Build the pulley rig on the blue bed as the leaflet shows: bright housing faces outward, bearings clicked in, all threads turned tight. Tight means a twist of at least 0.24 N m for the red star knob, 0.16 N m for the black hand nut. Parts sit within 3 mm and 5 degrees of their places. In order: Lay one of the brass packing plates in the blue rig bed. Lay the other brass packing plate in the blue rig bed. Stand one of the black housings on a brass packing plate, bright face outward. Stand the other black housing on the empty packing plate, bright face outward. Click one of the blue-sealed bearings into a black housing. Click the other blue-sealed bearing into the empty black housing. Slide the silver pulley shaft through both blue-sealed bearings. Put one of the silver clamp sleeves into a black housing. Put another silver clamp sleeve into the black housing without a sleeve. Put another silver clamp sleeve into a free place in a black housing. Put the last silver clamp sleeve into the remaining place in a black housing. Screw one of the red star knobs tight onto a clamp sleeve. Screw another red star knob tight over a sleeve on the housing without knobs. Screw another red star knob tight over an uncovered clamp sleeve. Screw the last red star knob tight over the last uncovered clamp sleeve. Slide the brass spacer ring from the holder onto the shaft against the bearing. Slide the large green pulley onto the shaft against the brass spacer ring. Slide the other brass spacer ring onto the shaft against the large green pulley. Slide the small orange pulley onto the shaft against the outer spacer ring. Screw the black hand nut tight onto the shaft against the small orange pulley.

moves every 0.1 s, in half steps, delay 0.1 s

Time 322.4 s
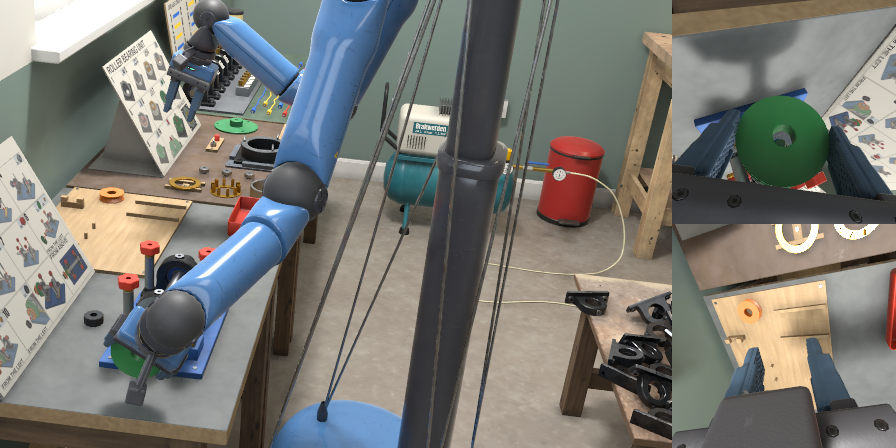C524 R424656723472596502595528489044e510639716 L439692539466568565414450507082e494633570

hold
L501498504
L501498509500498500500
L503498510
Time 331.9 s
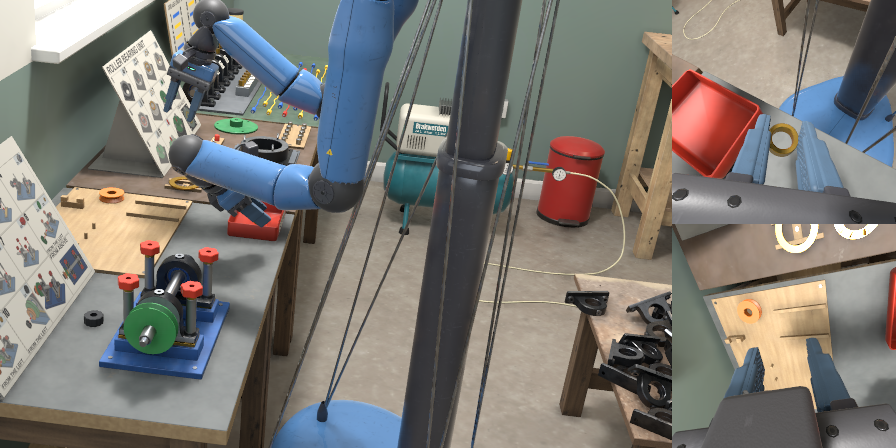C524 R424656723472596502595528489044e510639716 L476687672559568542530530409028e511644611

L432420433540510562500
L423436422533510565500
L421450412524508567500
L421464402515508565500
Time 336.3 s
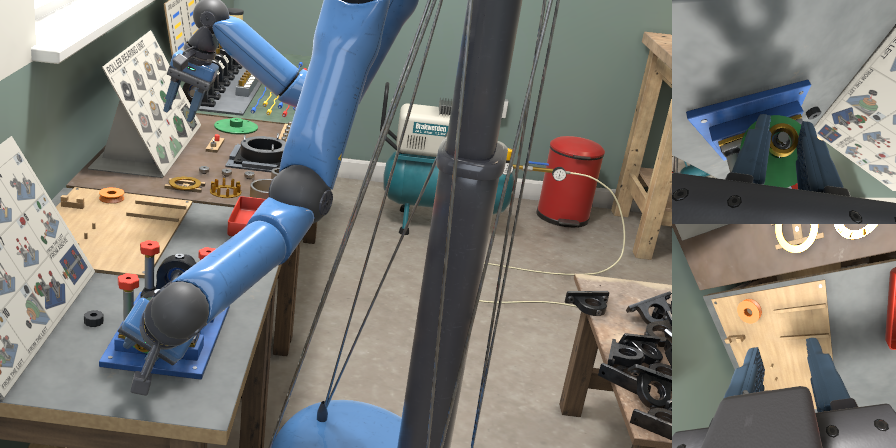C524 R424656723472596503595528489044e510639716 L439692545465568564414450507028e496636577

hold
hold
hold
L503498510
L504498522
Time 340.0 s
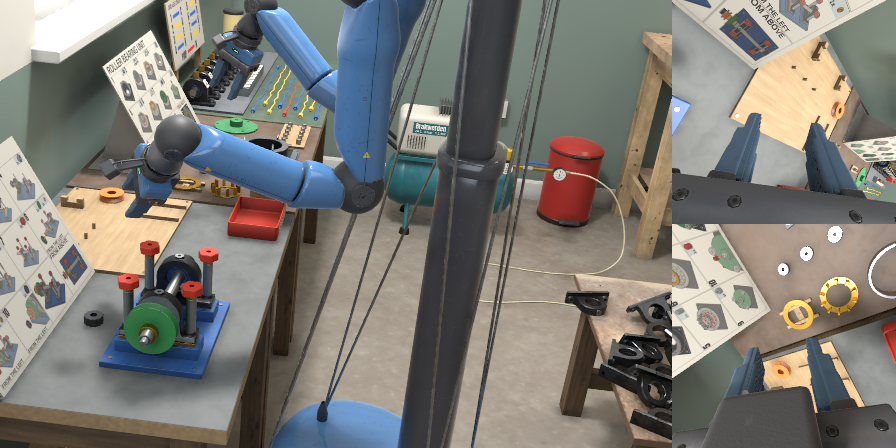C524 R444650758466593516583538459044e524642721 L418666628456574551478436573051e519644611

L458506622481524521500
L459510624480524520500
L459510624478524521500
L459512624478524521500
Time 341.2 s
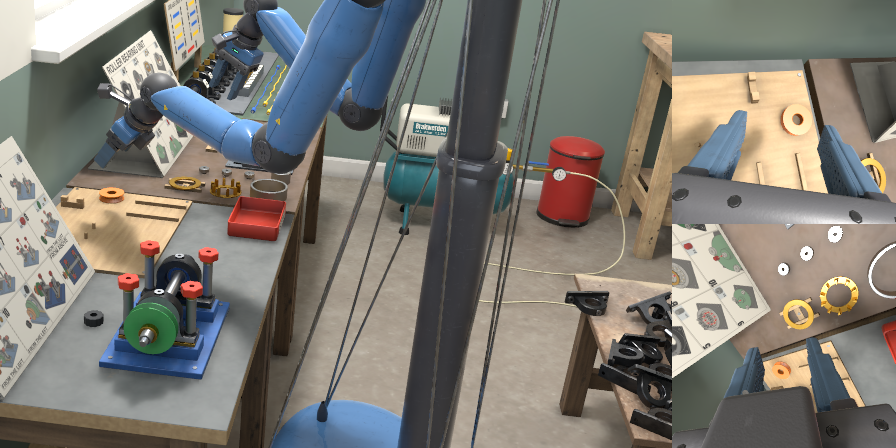C524 R444650758466593516583538459044e524642721 L390676707449576540543483588070e483635634

L481550566484518512500
L489542540489514508500
L495530521492508506500
L500518510
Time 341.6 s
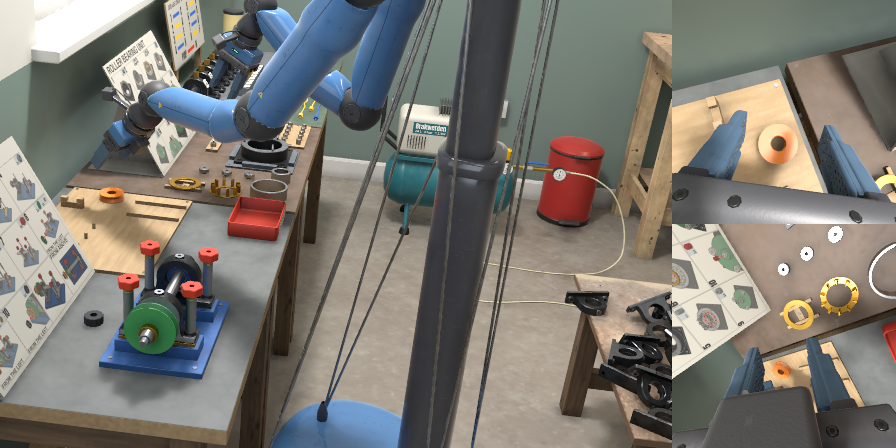C524 R444651758466593516583538459044e524642721 L385686723447576537555498583070e474626647

hold
hold
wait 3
L500500500
hold
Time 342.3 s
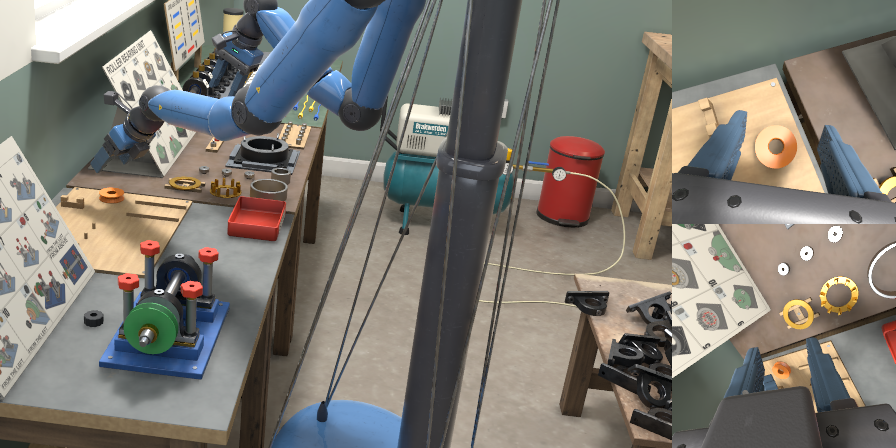C524 R444650758466593516583538459044e524642721 L385688724447576536557500583070e473625648

L500500500
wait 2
L500500500
R500510500e500510500 L500510500e498508501
R500526500e500526500 L500524500e498524501
R502536499e498536501 L499536498e500538500
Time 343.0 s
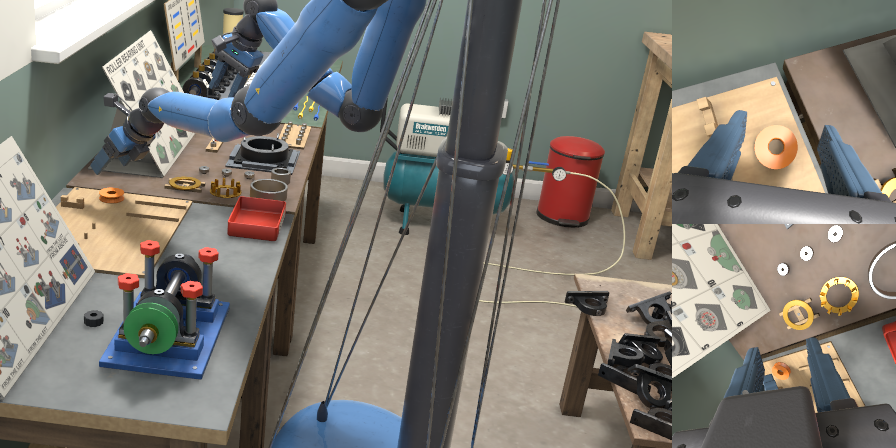C524 R444652758466593516583538459044e524643721 L385690724447576536556500583070e472625649

R500534500e498536501 L499534498e500538500
R500522500e498524501 L500522500e500526500
hold
hold
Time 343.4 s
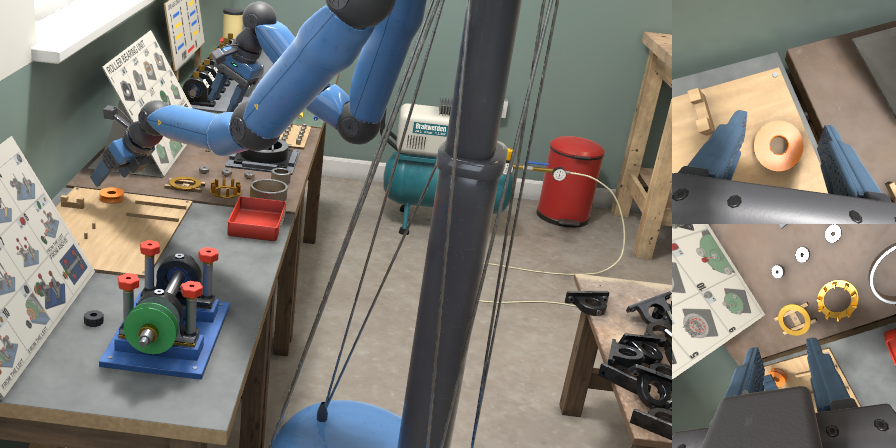C524 R444659758466593515583537459044e524650721 L385697724447576536556500583070e472632648

hold
hold
hold
L502512499
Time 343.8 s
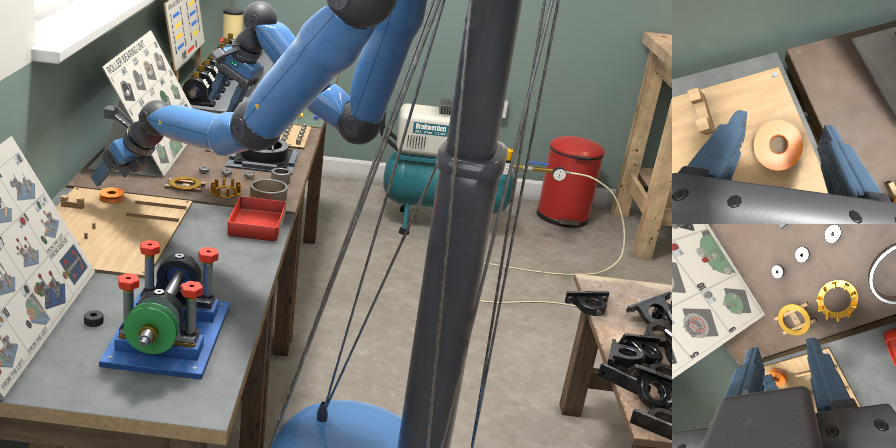C524 R444658758466593516583538459044e524650721 L385696724447576536556500583070e472632648

L503524498499500498500
L502536499
L500544500
L500534500
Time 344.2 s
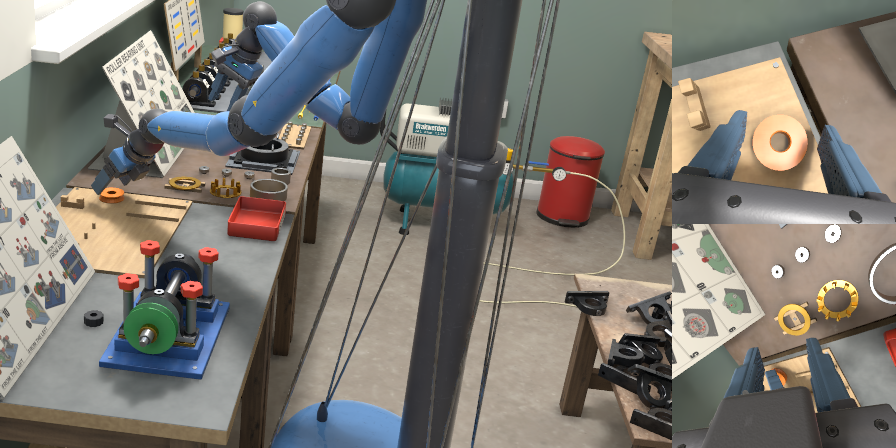C524 R444658758466593516583538459044e524650721 L385703724447577536556500583070e471631650

L502520499
hold
hold
L500500500500500500460
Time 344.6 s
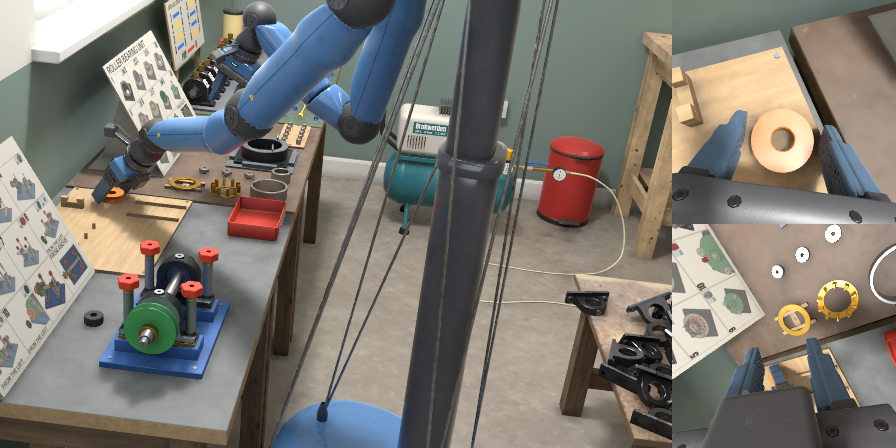C524 R444658758466593516583538459044e524650721 L385707724447577536556500583070e469628652

L500500500500500500460
L500498500500500500460
L502500499500500500460
L502500499500500500460
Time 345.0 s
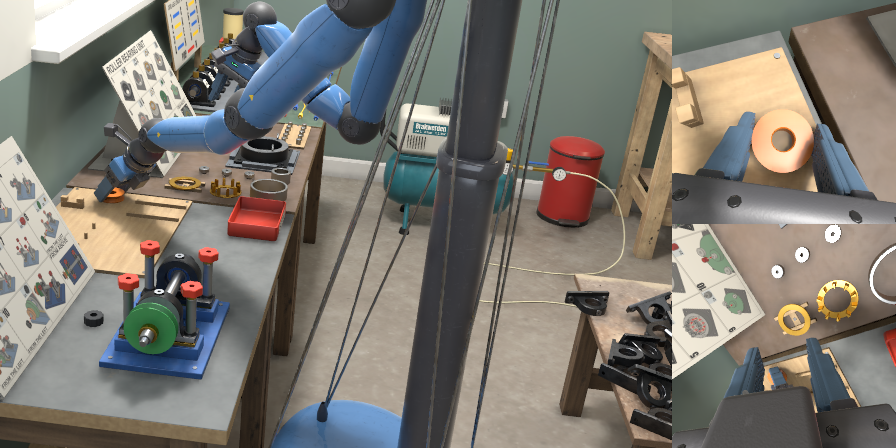C524 R444658758466593516583538459044e524650721 L385706724447577536556500583055e469628652

L502500499500500500490
L500500500500500500490
L500500500500500500490
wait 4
L499490498
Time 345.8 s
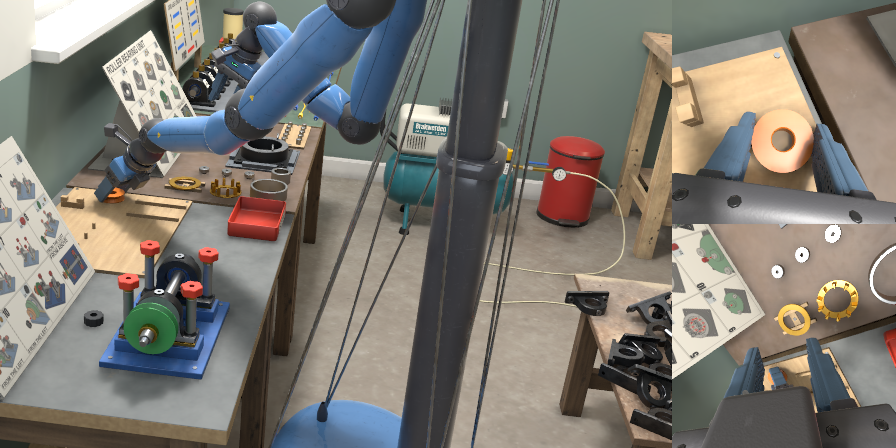C524 R444658758466593516583538459044e524650721 L386706724447577536556500583054e469628652

L501478494502498496500
L507464482506490491500
L515454467508482487500
L526450447510476483500
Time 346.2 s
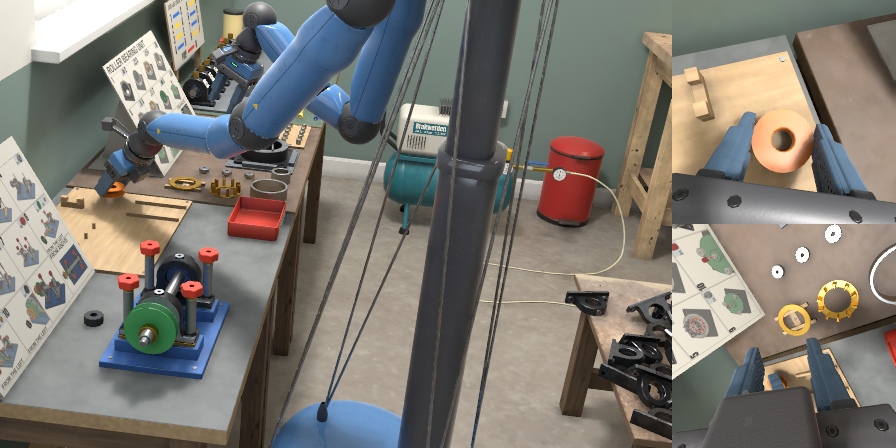C524 R444659758466593515583537459044e524650721 L387701721449579535552495585054e472632648

L533448429512472479500
L538446416514468475500
L542446405514464472500
L544448401513460471500
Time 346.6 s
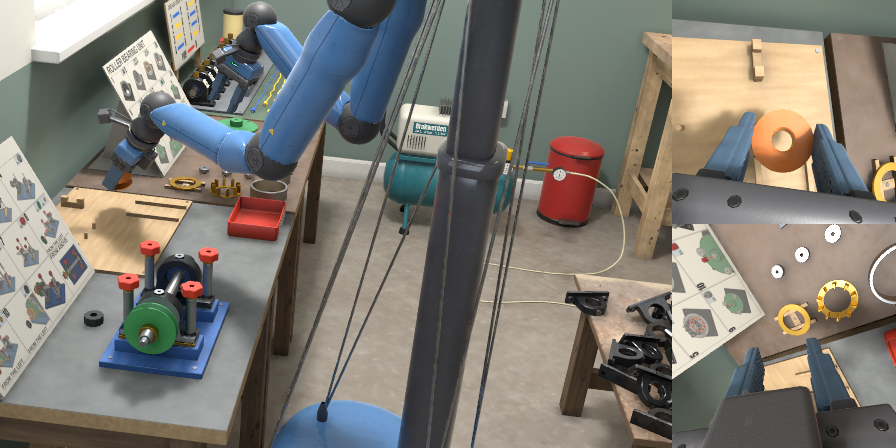C524 R444658758466593515583538459044e524650721 L394689704455583533529479593054e481642636

L542456405512462472500
L530480429507470480500
L519500454503480488500
L509506479502490493500
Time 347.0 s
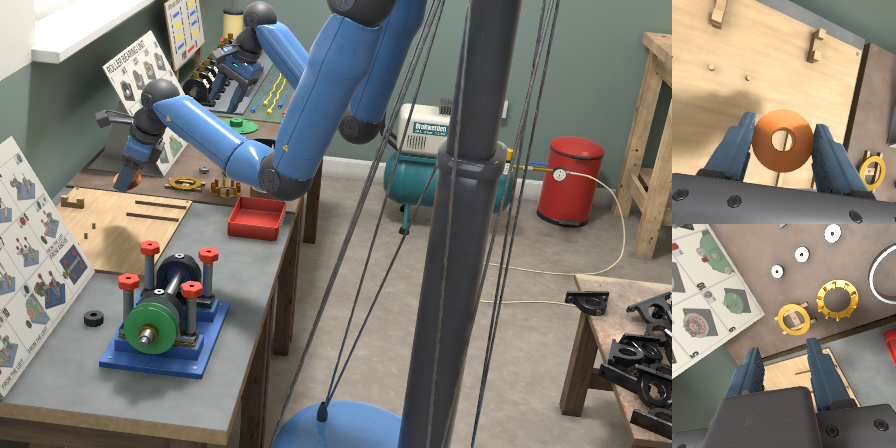C524 R444658758466593516583538459044e524650721 L402682686463588529501469595054e488647626

hold
hold
hold
hold
B499503500
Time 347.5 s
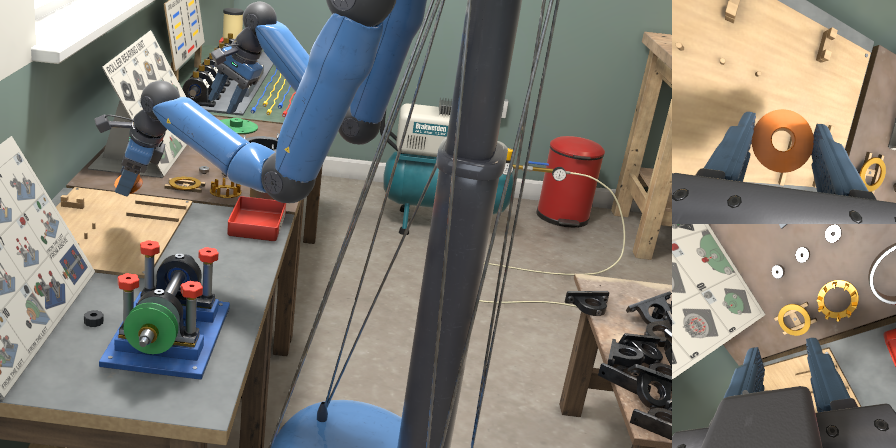C524 R444658758466593516583538459044e524650721 L403683685464589529498469595054e489647625

B497509500
B495516500
B494523500
B492529500
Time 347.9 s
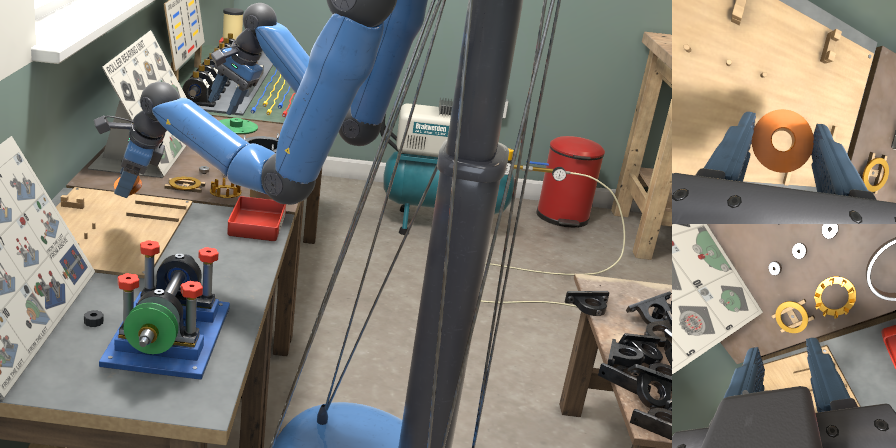C524 R444659755466593515583537459044e524650718 L403683682464589528498469595054e490647621

B490534500
B489538500
B488543500
B487546500
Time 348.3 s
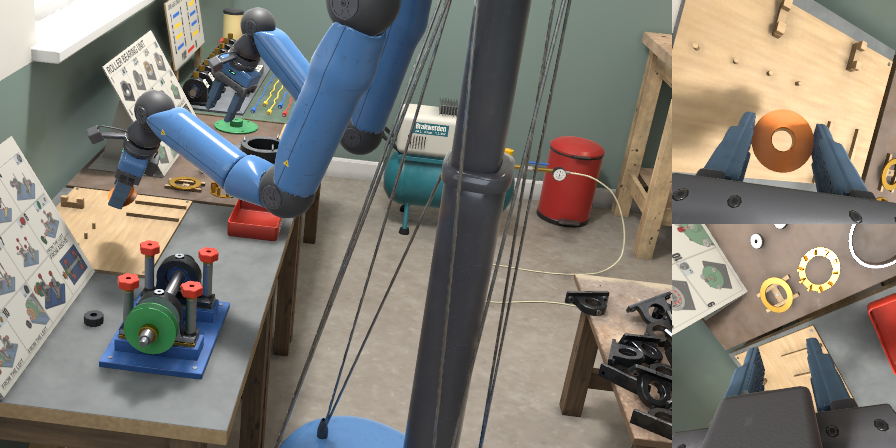C524 R444659739466593515583537459044e524650702 L403683666464589529498469595054e490647606

B486549500
B485551500
B485553499
B485554499
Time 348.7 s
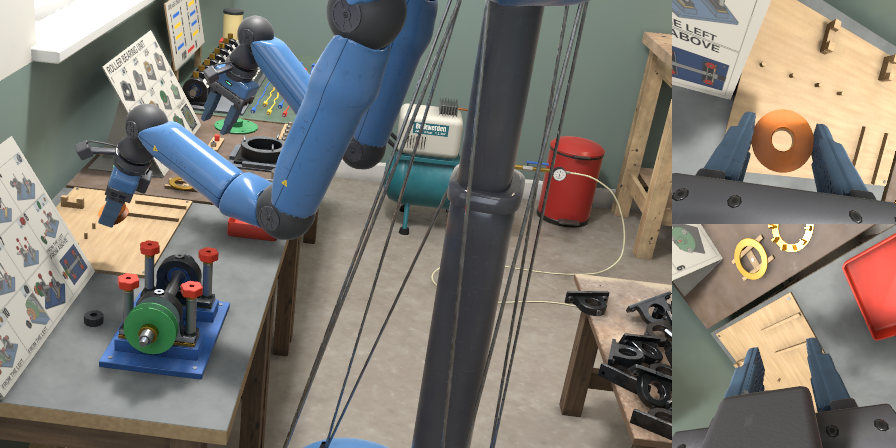C524 R445659716466593515583537459044e525650680 L404683643464589529498469595054e490647583

B485554500
B484553500
B485551500
B486549500
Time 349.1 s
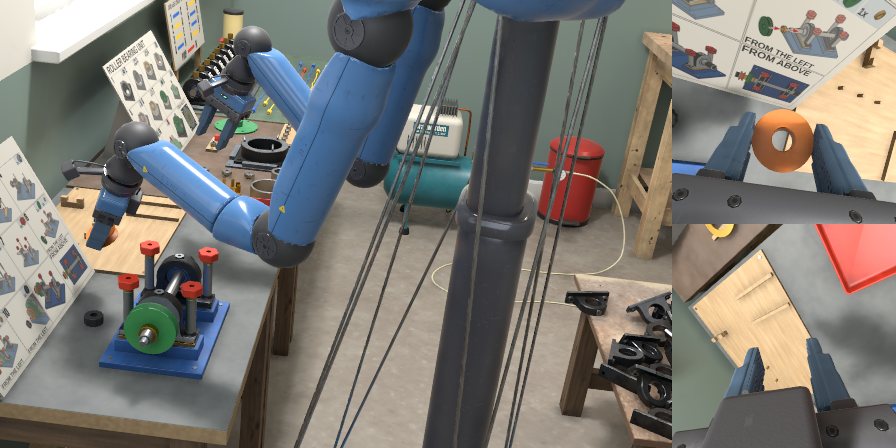C524 R446658691466593516583538459044e525650655 L404683618464589529498469595054e491647558

B487546500
B488542500
B490537500
B491532500
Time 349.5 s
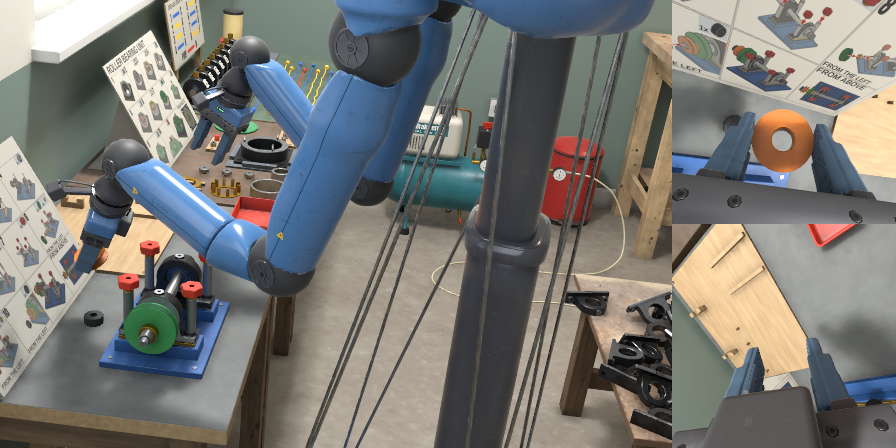C524 R446658669466593516583538459044e526650633 L405683596464589529498468595054e491647537

B492527500
B494521500
B496514500
B498508500
